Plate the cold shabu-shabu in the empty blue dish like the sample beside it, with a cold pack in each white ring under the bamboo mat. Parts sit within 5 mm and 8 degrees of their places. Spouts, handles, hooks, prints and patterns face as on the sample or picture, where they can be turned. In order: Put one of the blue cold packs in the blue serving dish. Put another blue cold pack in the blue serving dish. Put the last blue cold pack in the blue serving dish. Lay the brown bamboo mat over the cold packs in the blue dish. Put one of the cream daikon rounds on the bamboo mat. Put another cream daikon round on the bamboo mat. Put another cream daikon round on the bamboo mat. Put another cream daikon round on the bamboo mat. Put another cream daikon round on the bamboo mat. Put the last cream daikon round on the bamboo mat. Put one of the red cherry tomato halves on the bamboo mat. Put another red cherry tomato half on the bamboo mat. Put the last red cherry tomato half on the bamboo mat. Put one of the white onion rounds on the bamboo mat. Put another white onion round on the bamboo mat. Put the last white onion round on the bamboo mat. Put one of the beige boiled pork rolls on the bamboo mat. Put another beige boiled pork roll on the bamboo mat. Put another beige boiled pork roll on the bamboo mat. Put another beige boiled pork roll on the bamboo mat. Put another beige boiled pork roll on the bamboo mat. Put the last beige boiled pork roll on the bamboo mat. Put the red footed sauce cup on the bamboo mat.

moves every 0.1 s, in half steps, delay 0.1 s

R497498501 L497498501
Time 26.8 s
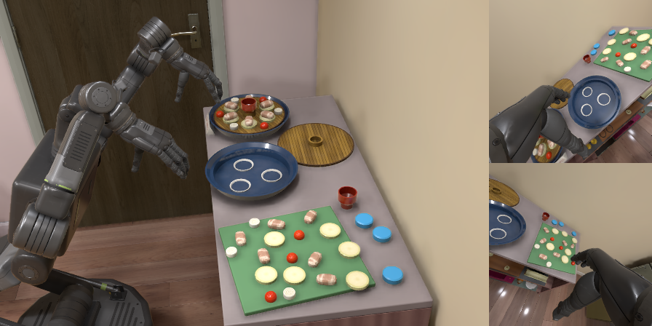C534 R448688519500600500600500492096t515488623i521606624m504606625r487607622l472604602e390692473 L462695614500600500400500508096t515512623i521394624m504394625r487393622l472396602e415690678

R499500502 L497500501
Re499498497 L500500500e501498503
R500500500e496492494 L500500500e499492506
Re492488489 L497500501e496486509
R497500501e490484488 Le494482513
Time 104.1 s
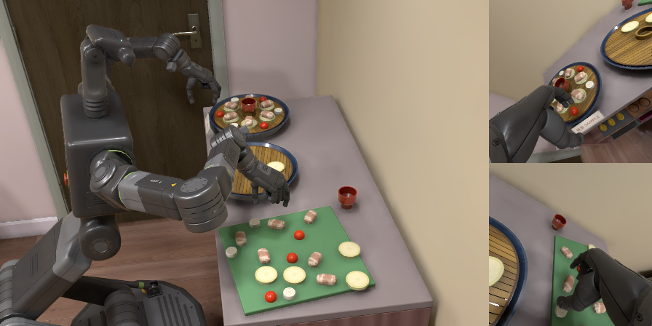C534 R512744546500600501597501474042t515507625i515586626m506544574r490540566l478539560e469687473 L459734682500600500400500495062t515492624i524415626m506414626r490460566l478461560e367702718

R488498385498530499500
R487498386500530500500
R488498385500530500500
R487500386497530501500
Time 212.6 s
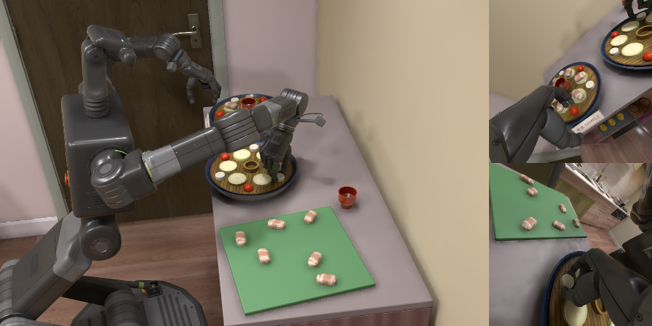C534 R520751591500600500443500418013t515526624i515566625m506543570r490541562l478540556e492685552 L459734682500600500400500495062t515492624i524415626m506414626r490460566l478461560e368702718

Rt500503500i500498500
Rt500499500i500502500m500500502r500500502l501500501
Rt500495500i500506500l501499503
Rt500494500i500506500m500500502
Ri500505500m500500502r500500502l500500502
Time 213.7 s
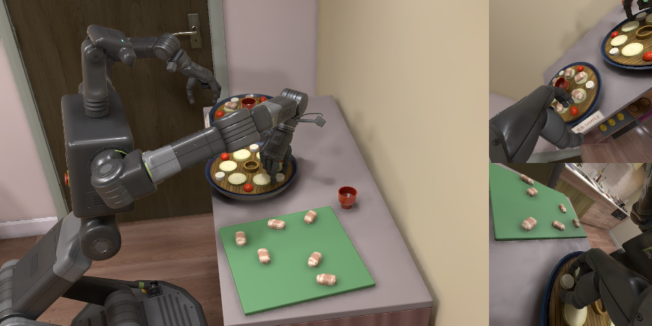C534 R520750591500600500443500418023t515520624i515574625m506543574r491541566l479539560e492684551 L459734682500600500400500495062t515492624i524415626m506414626r490460566l478461560e368702718

R493462447500490500500
R492466422500486500500
R492476409500484500500
R491488402500482500500e492470409
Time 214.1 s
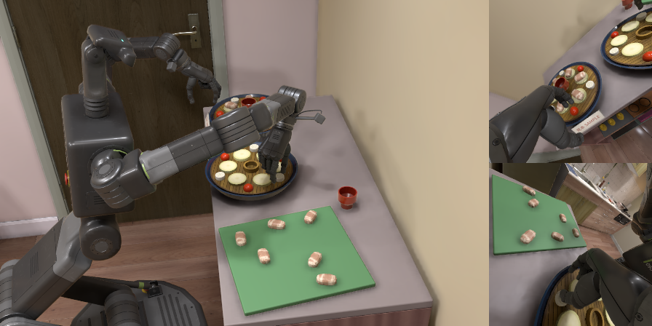C534 R519743579500600500449500414023t515520624i515574625m506543574r491541566l479539560e492677536 L459734682500600500400500495062t515492624i524415626m506414626r490460566l478461560e368702718

R489496401500480500500e487474409
R487500400500482500500e486484408
R488504403500482500500e484492411
R491512411499484502500e484498425
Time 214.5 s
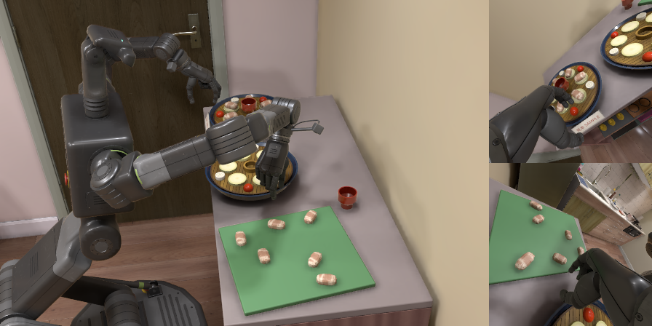C534 R517743558500600500461500408023t515520624i515574625m506543574r491541566l479539560e489673516 L459734682500600500400500495062t515492624i524415626m506414626r490460566l478461560e367702718

R494518428499486502500e487506440
R496524451500490500500
R497522474
R497514487
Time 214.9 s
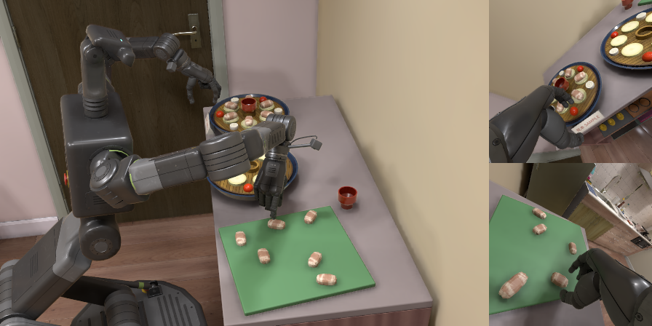C534 R516746546500600501470500405023t515520624i515574625m506543574r491541566l479539560e487674507 L459734682500600500400500495062t515492624i524415626m506414626r490460566l478461560e367702718

R497506496
hold
hold
hold
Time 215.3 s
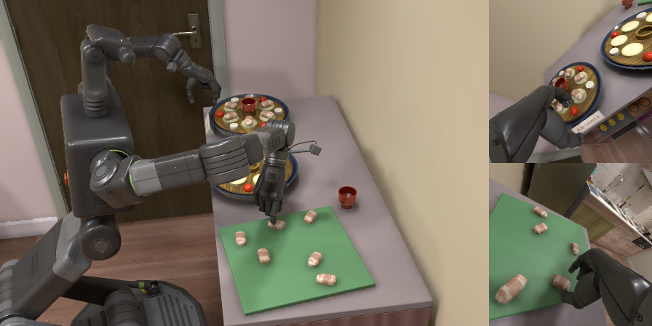C534 R515749545500600500470500405023t515520624i515574625m506543574r491541566l479539560e487675506 L459734682500600500400500495062t515492624i524415626m506414626r490460566l478461560e367702718

hold
R499502497500496500500
R499510497500492500500
R499522497500492500500
R499530497500494500500
R499526497
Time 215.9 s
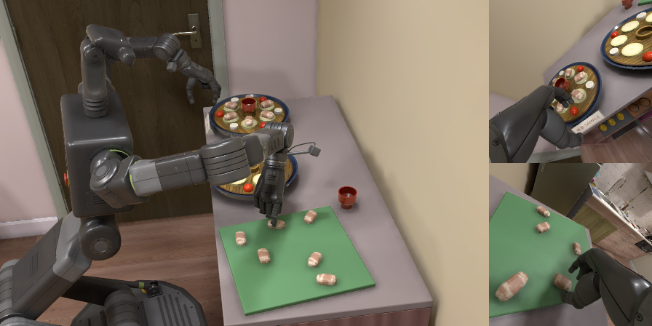C534 R515752544500600500474500403023t515520624i515574625m506543574r491541566l479539560e488677507 L459734682500600500400500495062t515492624i524415626m506414626r490460566l478461560e367702718

R498518499
R498508499
hold
hold
